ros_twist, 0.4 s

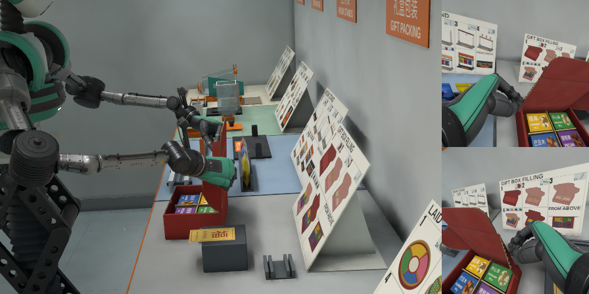R 528 -163 181, 6 77 -64, 100 -8 0, 0, tips 15 41 124, 23 50 125, 6 50 125, -10 42 60, -21 41 54. L 534 146 182, 3 -77 -64, -100 -3 0, 0, tips 14 -40 124, 24 -47 125, 6 -49 125, -10 -42 59, -22 -41 53. Base. Camera 426 -1728 697, 6 96 -26, 99 -8 -6

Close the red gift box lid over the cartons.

right_twist: {linear: {x: -0.007, y: -0.021, z: -0.004}, angular: {x: 0.00, y: 0.08, z: -0.19}}
right_gripper: {position: 0.000}
right_thumb: {thumb_x: 0.000, thumb_y: 0.000, thumb_z: 0.000}
right_index: {index_x: 0.000, index_y: 0.000, index_z: 0.000}
right_middle: {middle_x: 0.000, middle_y: 0.000, middle_z: 0.000}
right_ring: {ring_x: 0.000, ring_y: 0.000, ring_z: 0.000}
right_little: {little_x: 0.000, little_y: 0.000, little_z: 0.000}
left_twist: {linear: {x: 0.040, y: 0.002, z: -0.002}, angular: {x: 0.00, y: 0.05, z: -0.09}}
left_gripper: {position: 0.000}
left_thumb: {thumb_x: 0.000, thumb_y: -0.007, thumb_z: -0.001}
left_index: {index_x: -0.001, index_y: -0.006, index_z: 0.000}
left_middle: {middle_x: 0.000, middle_y: -0.002, middle_z: -0.002}
left_ring: {ring_x: 0.000, ring_y: 0.000, ring_z: 0.000}
left_little: {little_x: 0.000, little_y: 0.000, little_z: 0.000}
cmd_vel: {linear: {x: 0.000, y: 0.000}, angular: {z: 0.000}}
